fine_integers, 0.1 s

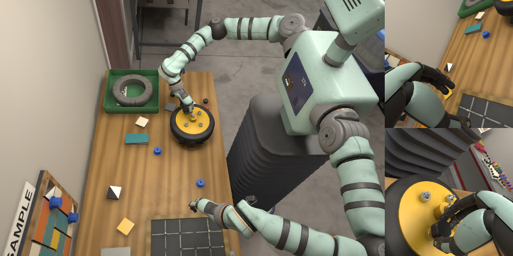R 428 -114 1006, 0 -1 -100, -66 75 0, 20, tips 11 23 104, 21 56 106, 4 55 105. L 399 376 1103, 0 0 -100, -83 56 1, 47, tips 13 -9 105, 20 -69 106, 6 -69 105. Base. Camera 522 587 1898, -11 -55 -83, -99 6 9
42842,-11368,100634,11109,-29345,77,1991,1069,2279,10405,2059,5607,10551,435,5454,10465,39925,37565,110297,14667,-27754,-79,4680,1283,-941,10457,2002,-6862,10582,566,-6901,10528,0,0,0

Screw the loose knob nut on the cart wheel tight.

42823,-11457,100604,3841,-31172,89,533,1497,4244,9754,1838,4432,10214,442,4607,10147,39932,37608,110286,14676,-27757,-96,4694,1287,-953,10458,2000,-6843,10581,540,-6834,10514,-4,8,0
